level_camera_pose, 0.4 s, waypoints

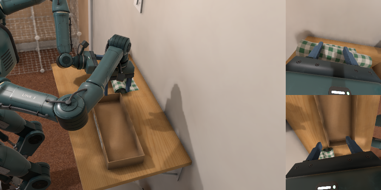R -17 760 846, 0 100 0, -93 0 -36, 78. L -60 811 1082, 92 22 34, 34 4 -94, 66. Base. Camera 879, 7 67 74, 99 -11 0
R496690462500600500407500464078 L485703521592522534534504406066 B500500500

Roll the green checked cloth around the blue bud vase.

L486704521592521534534503406066 B499500500
